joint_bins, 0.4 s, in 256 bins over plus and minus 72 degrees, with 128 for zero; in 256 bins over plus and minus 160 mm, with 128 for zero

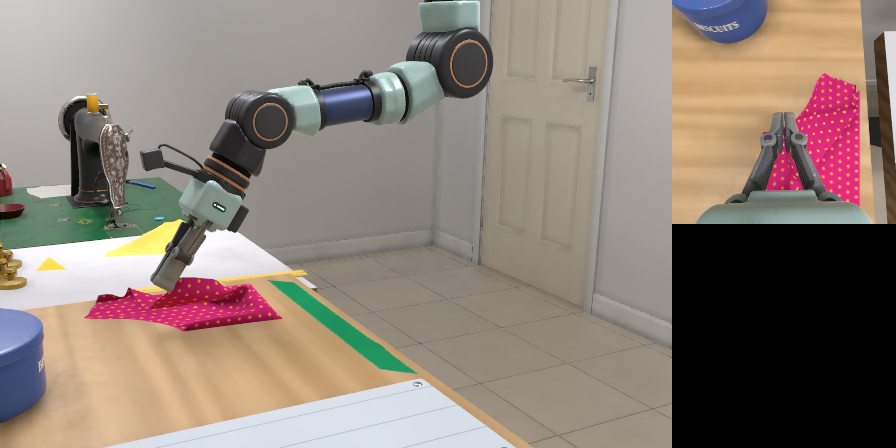R joints 33 -11 95 -1 -50 2, 333 -220 67, 47 -32 -83, -57 -82 -1, 1. Torso joints 467. Base. Camera 1035 395 357, -86 -46 -24, -47 88 0

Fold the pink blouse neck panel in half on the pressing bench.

130 121 144 119 120 157 0 128 128 128 128
